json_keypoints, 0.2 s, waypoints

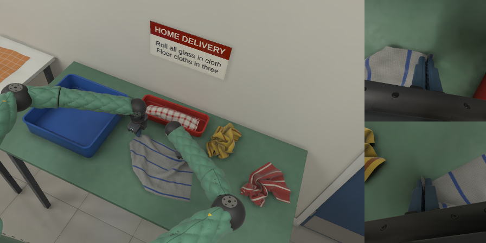R 871 -244 873, 1 -57 -82, -99 -10 6, 3. L 872 75 871, 0 0 -100, 100 0 0, 3. Camera 115 -472 2140, 58 24 -78, 47 -88 8
{"right": {"points": [870.2, -176.5, 972.0, 882.4, -243.2, 872.3, 859.8, -245.5, 873.7]}, "left": {"points": [872.4, 74.8, 990.8, 883.6, 74.8, 870.8, 861.1, 74.8, 870.8]}}

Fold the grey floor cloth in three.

{"right": {"points": [870.4, -175.0, 970.0, 882.1, -243.6, 871.6, 858.8, -245.4, 872.8]}, "left": {"points": [872.2, 74.7, 990.2, 883.8, 74.9, 870.2, 860.7, 74.9, 870.2]}}
